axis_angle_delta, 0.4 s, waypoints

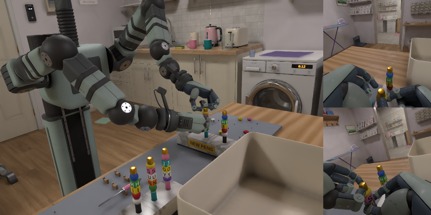R 606 99 113, -10 92 -37, 99 11 0, 3, tips 13 27 104, 14 48 105, 5 37 53, -8 35 47. L 606 105 141, 49 -50 -72, -72 -70 0, 12, tips 14 -22 90, 14 -57 91, 5 -37 62, -8 -34 56. Base. Camera 1003 -509 410, -65 69 -32, 74 67 -8

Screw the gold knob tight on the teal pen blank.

right position: 0.0 0.1 0.0; rotation: -0.99 -0.12 0.04 0.1; gripper: 0.0; thumb: 0.2 1.6 -0.6; index: 0.3 -1.7 -0.7; middle: 0.0 0.0 0.0; ring: 0.0 0.0 0.0
left position: 0.1 0.1 -0.1; rotation: -0.61 -0.43 0.66 0.5; gripper: 1.2; thumb: 0.0 0.0 0.0; index: 0.0 0.0 0.0; middle: 0.0 0.0 0.0; ring: 0.0 0.0 0.0
base: 0.0 0.0 0.0
